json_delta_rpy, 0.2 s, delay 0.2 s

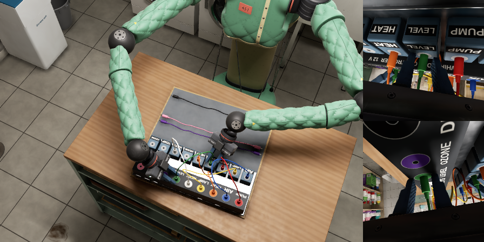R 988 -72 84, 0 71 -71, -100 0 0, 27. L 861 47 72, 67 -24 -70, 34 94 0, 27. Base. Camera 1513 183 1541, -47 -19 -86, -37 93 -1

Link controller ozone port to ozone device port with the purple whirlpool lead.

{"right": {"position": {"x": -0.4, "y": -12.7, "z": 16.7}}, "left": {"position": {"x": -9.8, "y": 3.5, "z": 10.5}}}
